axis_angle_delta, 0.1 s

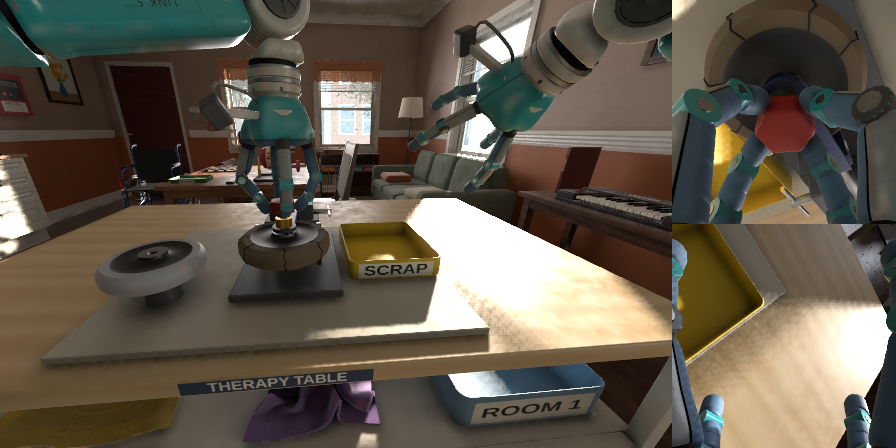R 547 -241 215, 77 23 -60, 28 -96 0, 126, tips 0 -73 123, 72 0 123, 0 72 123, -72 0 123. L 500 17 142, -2 0 -100, -20 98 0, 28, tips 0 21 123, 21 0 123, 0 -20 123, -21 0 123. Camera 169 -12 234, 93 -12 -35, -13 -99 0

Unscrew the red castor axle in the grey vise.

right position: 0.0 0.0 0.0
left position: 0.1 0.0 0.0; rotation: -0.03 -0.01 -1.00 20.5; gripper: 3.2; thumb: 0.0 0.3 0.0; index: 0.3 0.0 0.0; middle: 0.0 -0.3 0.0; ring: -0.2 0.0 0.0
